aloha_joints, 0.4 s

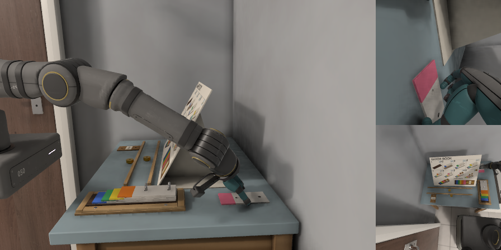R joints 16 83 8 39 -129 -50 30, 688 -17 784, 58 0 -82, -1 100 0, 38, tips 12 5 96, 13 74 96, 5 36 62. Torso joints 558. Base. Camera 533 -649 1101, 3 98 -20, 100 -4 -3
[0.282, 1.444, 0.143, 0.685, -2.247, -0.881, 0.518, 0.47, 0.012, 0.005, 0.096, 0.013, 0.074, 0.096, 0.005, 0.036, 0.062, 0.558, 0.000, 0.000, 0.000]

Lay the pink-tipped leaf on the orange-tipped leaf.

[0.282, 1.450, 0.144, 0.683, -2.245, -0.878, 0.513, 0.39, 0.013, 0.010, 0.091, 0.013, 0.068, 0.091, 0.005, 0.036, 0.063, 0.557, 0.000, 0.000, 0.000]
